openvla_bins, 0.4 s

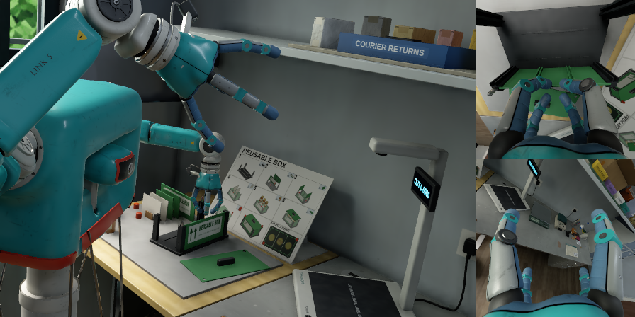R 8 -80 713, 75 40 52, 41 32 -85, 126, tips 0 -73 123, 72 0 123, 0 72 123, -72 0 123. L -101 163 1692, -10 97 22, -7 -23 97, 23, tips 0 18 123, 17 0 122, 0 -19 122, -18 0 122. Base. Camera 730, 12 -96 -26

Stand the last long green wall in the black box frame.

128 128 128 128 128 128 255 128 128 128 128 128 128 128 128 128 128 128 128 97 96 194 114 249 158 48 128 126 129 126 128 129 128 133 129 133 128 129 128 128 128
